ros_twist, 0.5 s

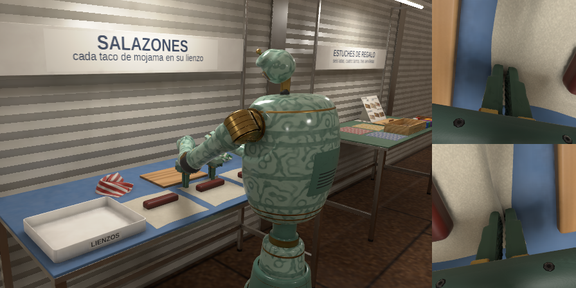R 535 -86 13, 1 0 -100, 100 1 1, 6. L 539 89 13, 1 0 -100, -100 -2 -1, 5. Base. Camera -778 1164 643, 70 -68 -24, -69 -72 2

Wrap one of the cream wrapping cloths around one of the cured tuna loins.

right_twist: {linear: {x: -0.009, y: 0.000, z: 0.000}, angular: {x: -0.02, y: 0.00, z: 0.00}}
right_gripper: {position: 0.001}
left_twist: {linear: {x: -0.010, y: -0.002, z: 0.000}, angular: {x: 0.00, y: 0.01, z: 0.00}}
left_gripper: {position: 0.000}
cmd_vel: {linear: {x: 0.000, y: 0.000}, angular: {z: 0.000}}
